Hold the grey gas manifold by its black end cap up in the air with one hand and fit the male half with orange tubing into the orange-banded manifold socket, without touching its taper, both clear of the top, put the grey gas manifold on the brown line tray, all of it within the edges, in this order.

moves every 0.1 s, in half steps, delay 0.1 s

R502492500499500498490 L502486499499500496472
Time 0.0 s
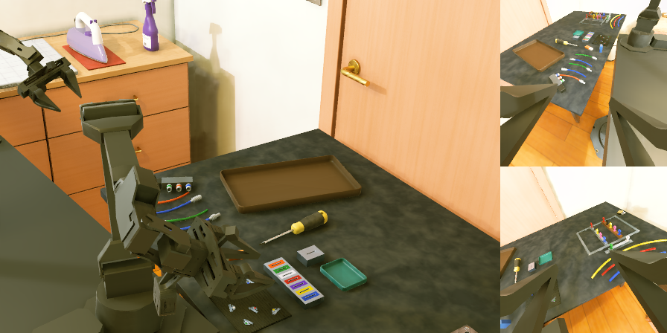C530 R509665459577555533534508406066 L388679640567558454436516425066

R497494512496498499500 L507488498503504495500
R488496530491496502500 L513490491510510494500
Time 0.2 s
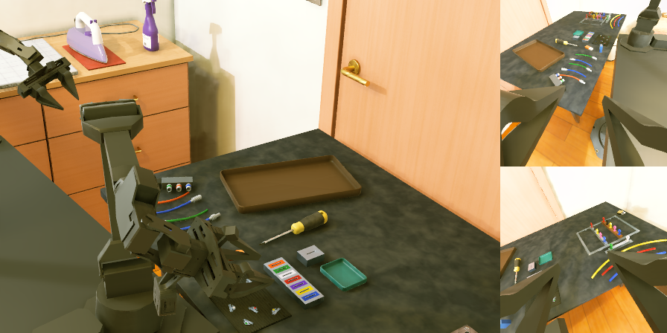C530 R509665459577555533534508406056 L388679640567558454436516425038

R476504560485492509500 L525496484522522493500
R462512591478486515500 L538504475535534491500
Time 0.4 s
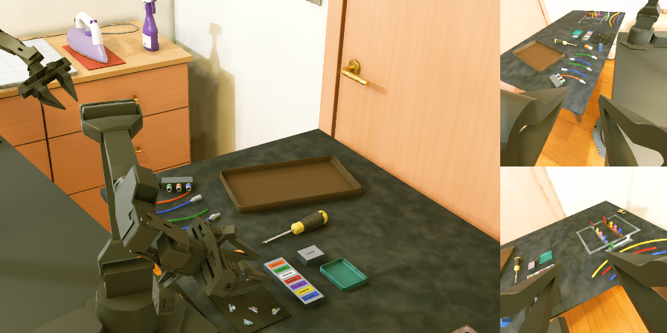C530 R508665461576556533535508407056 L389679640566559454434519427038

R452524614472478520500 L545512468544546489500
R445532624470472521500 L550520465550552490500
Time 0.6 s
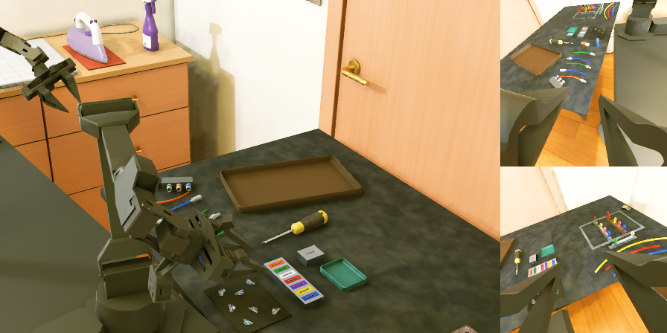C530 R505666468572562532538503408056 L392680638563563454427527437038

R440536629467464523500 L555524464552554491500
R440536629466458520500 L555528464552556491500
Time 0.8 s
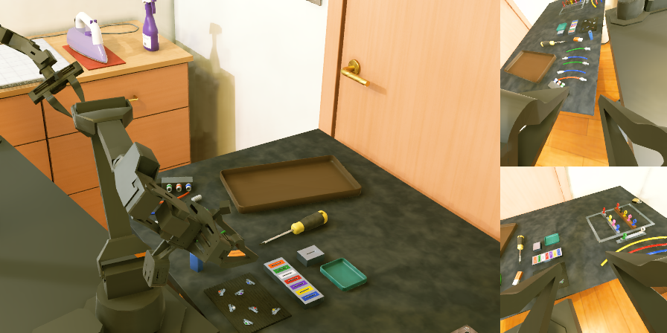C530 R501669478565569532546498411056 L396683635557568455420537453038

R439536623464448518500 L557530465552558489500
R441536615467440514500 L557532465552558489500
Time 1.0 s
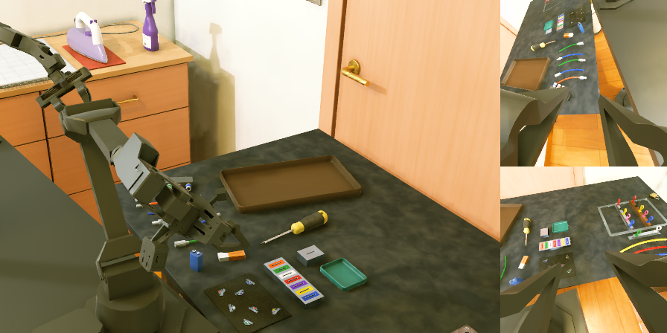C530 R496672489557576533556493418056 L400687633551574457414544473038

R446534604471432515500 L557534465552558489500
R451530595476428514500 L557536465552558491500
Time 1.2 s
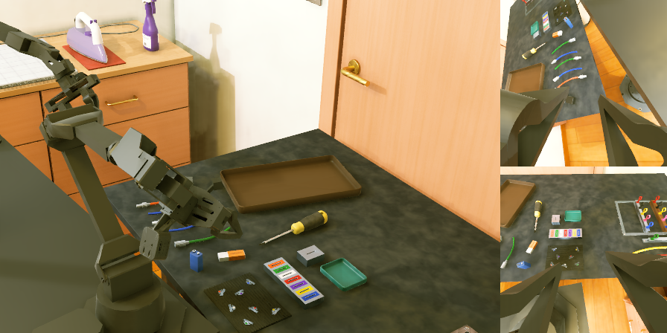C530 R491675498548581534570489429056 L404691630546579461413548494038

R458524584480426515500 L557540465552560491500
R462520577481424516500 L558544467552560491500
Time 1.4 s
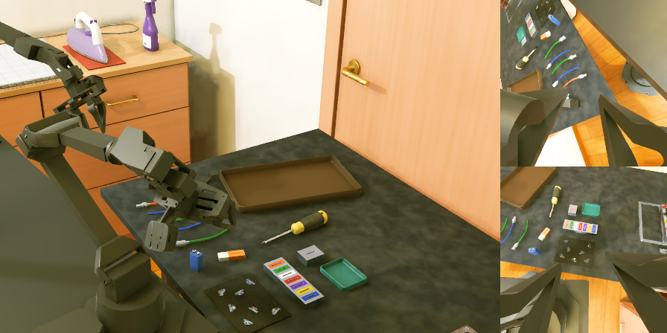C530 R488677505536585538584488446056 L408695627541584466414549516038

R465516572483424518500 L560546468552560491500
R466514568483424518500 L560550468552558491500
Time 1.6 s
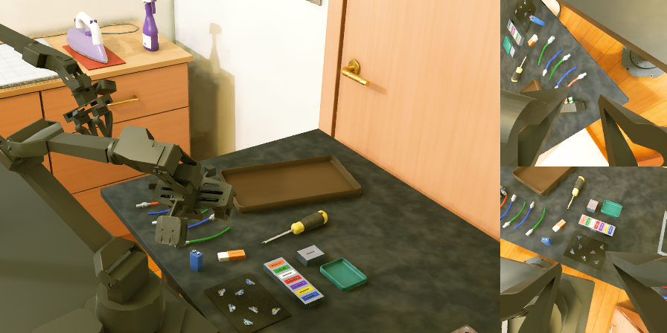C530 R484680512524589540594490466056 L412700625537588472420546538038

R469510564481426516500 L560552466551558493500
R471510563480426513500 L560556466551558493500
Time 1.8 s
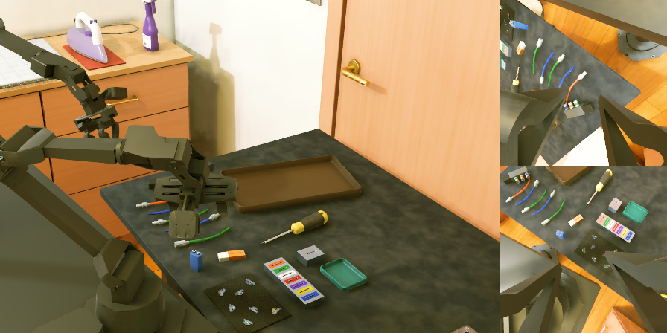C530 R481681517509591540599495487056 L417705623534592479428540557038

R473510563479426511500 L563558465553558493500
R475510564477426511500 L563560465553558493500
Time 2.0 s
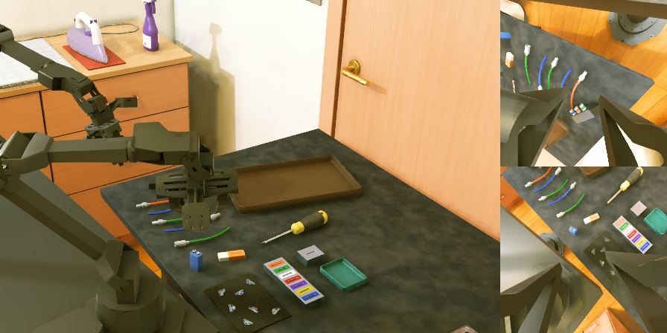C530 R478683522497594535600500509056 L421711620532594487440530574038

R479508559478434507500 L560558466550552492500
R483506551483446504500 L554552468545546493500
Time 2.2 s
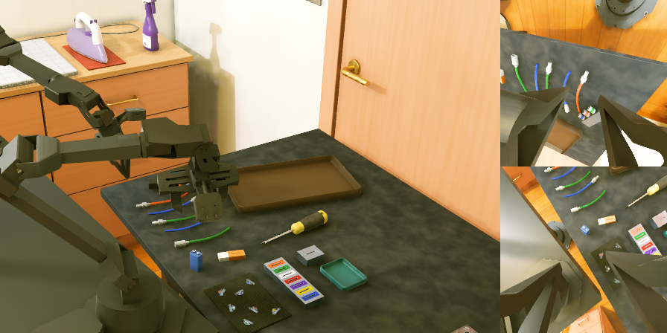C530 R475685527486595527595505529056 L426718618531595497454518587038

R489500536487462501500 L544536474535534492500
R496496524494478499500 L531516483522522493500
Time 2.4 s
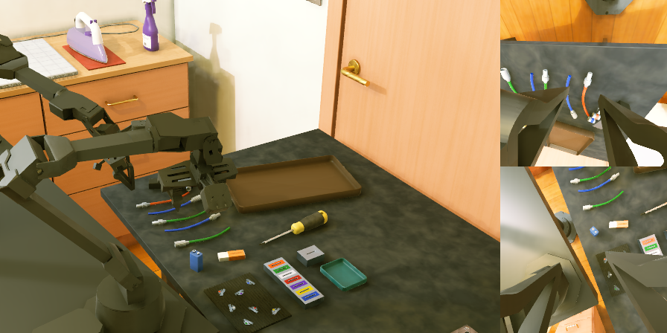C530 R473686531481596519590509543056 L430723615532595505466507594038

L521498489512512495500
hold
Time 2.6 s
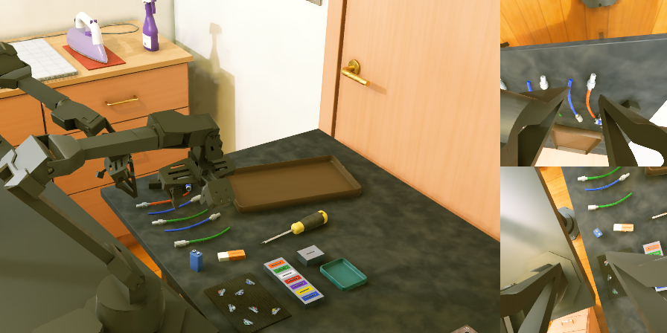C530 R473686532480597516587510548056 L431726614533594509471501596038

hold
hold
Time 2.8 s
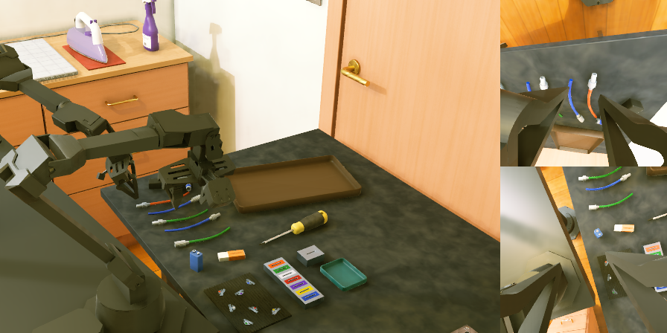C530 R473686532480597516587510549056 L432727614533594510473499596038

L509482496
L514488503496496499500
L520496509496490501500
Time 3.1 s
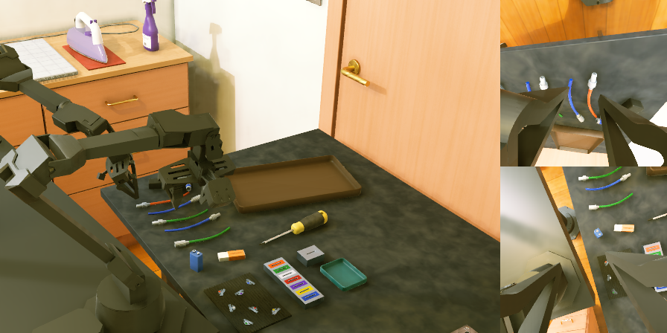C530 R473686532480597516587510549056 L432727614533594510473499596038

L528510522496484507500
L532520529495480511500
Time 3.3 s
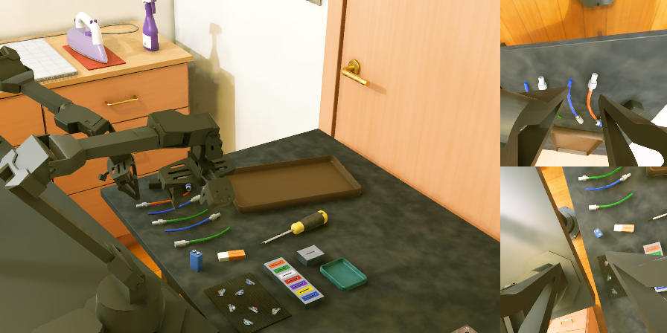C530 R473686532480597516587510549056 L433728614531594510471500596038

L530526528496482509500
L526524521497486505500
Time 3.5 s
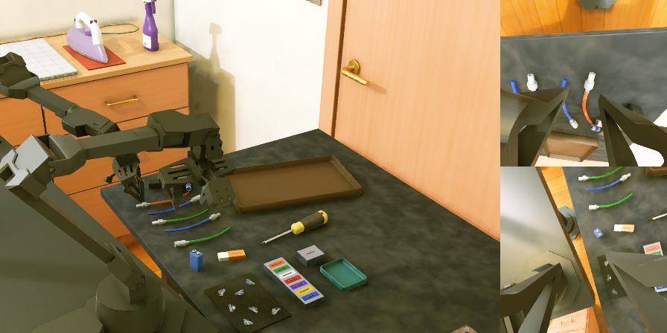C530 R473686532480597516587510549056 L435732617526596511465499594038

L518518511
L512514501
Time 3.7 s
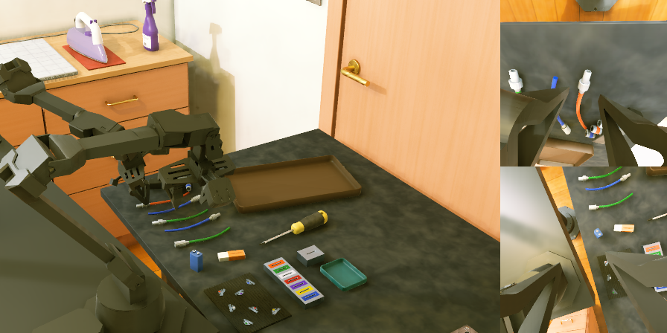C530 R473686532480597516587510549056 L436735619524596512462498592038

L509504496
L512498495
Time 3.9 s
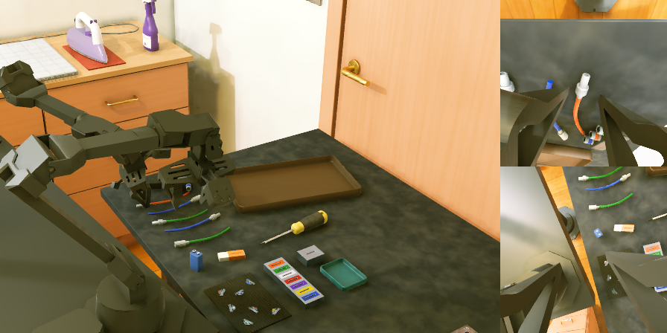C530 R473686532480597516587510549056 L436738620523597512461498592038

hold
hold
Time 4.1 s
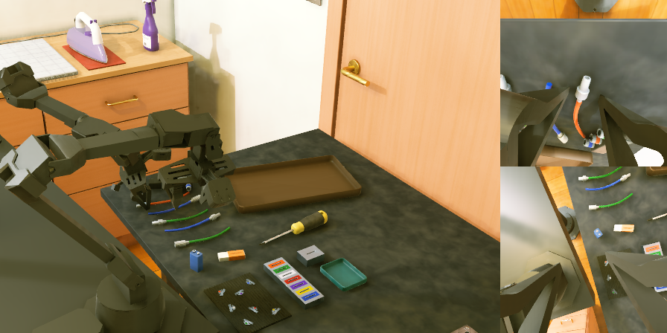C530 R473686532480597516587510549056 L436739620523597512461498592038

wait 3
L509488496497500495462
hold
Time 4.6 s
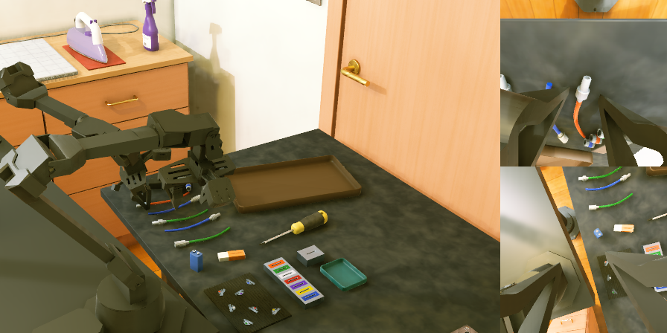C530 R473686532480597516587510549056 L436739620523597512461498592038

hold
L508486500499498498500
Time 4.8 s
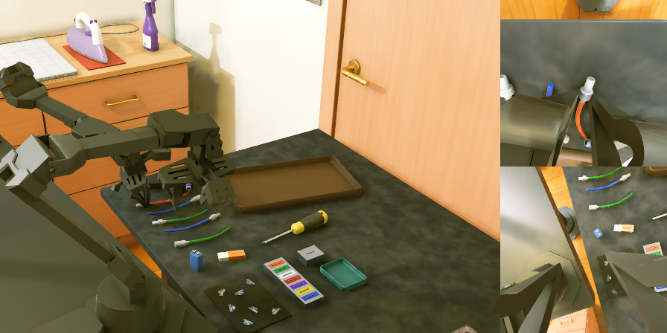C530 R473686532480597516587510549056 L437739619524597512461498592013

hold
hold
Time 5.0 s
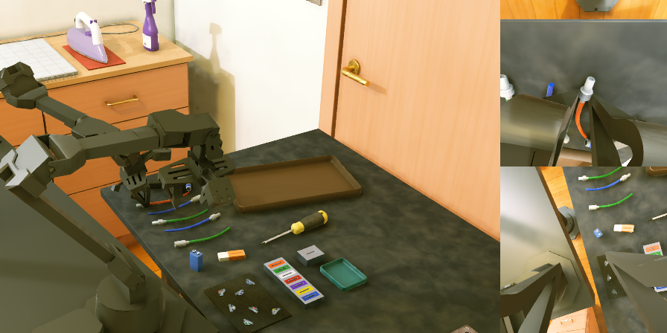C530 R473686532480597516587510549056 L437739619523597512461498592013

R503494513497492497500 L510458494497500495500
R498498522492480498500 L509430490496500493500
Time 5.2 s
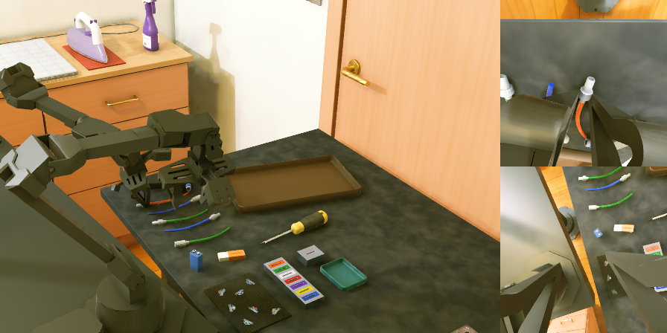C530 R473686532480597515587510549056 L437739619523597512461498592013

R490502541486462497500 L505398489494502492500
R481504557483448496500 L500366492494504492500
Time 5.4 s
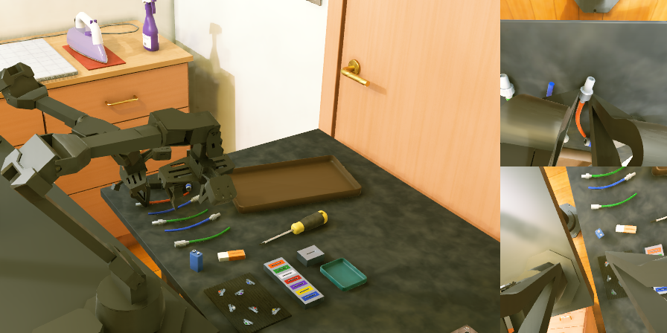C530 R472687534479597511584512554056 L436738619522597512461497592013

R475508574477438494500 L496338509490508491500
R469512587473432491500 L488330532485512494500
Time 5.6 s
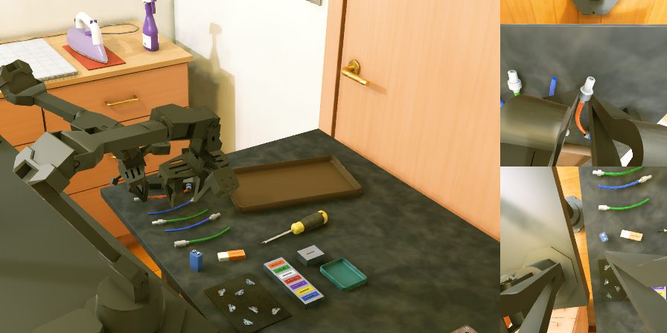C530 R470688538478598502575515565056 L435732619521597511462497593013

R464518598471430486500 L480340563483516496500
R460522607472430480500 L475352591480516497500
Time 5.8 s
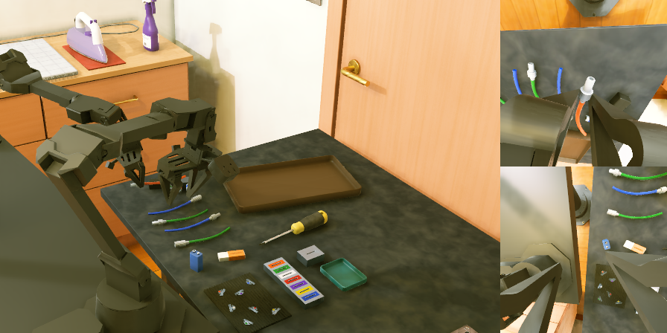C530 R467689545481598490561520577056 L433721620521597507467500594013

R458526615473432477500 L471360604477516494500
R456528623478436472500 L467366603476516490500
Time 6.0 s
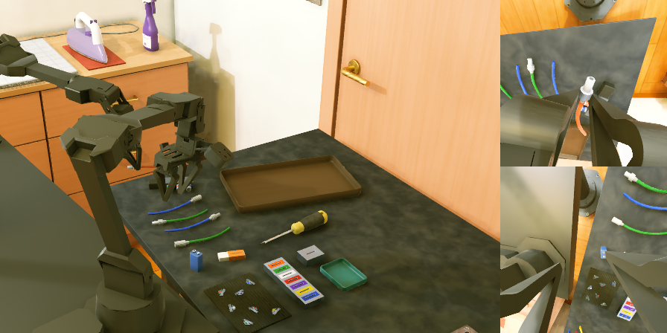C530 R464692553489597478546525585056 L431713628520598502472504596013

R456530629481442468500 L464370600475516485500
R453534633486446465500 L462374600474516481500
